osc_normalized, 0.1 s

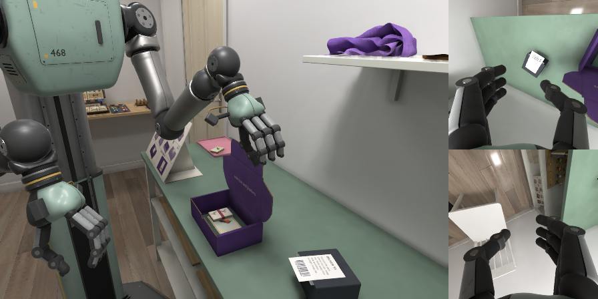R 439 -234 223, 42 0 -91, 63 71 30, 44, tips 0 -32 145, 23 30 147, 0 30 147, -23 30 147. L 625 113 354, 53 -11 -84, -72 47 -52, 60, tips 0 40 145, 23 -37 147, 0 -38 146, -23 -38 146. Base. Camera 887 -401 591, -54 76 -36, 81 58 -1

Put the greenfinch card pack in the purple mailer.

[0.000, 0.000, 0.000, 0.000, 0.000, 0.000, 0.30, 0.000, 0.000, 0.000, 0.000, 0.000, 0.000, 0.000, 0.000, 0.000, 0.000, 0.000, 0.000, -0.035, 0.074, 0.008, 0.014, -0.008, 0.014, 0.01, 0.000, 0.012, 0.000, 0.000, -0.015, 0.000, 0.000, -0.016, 0.000, 0.000, -0.016, 0.000, 0.000, 0.000, 0.000]
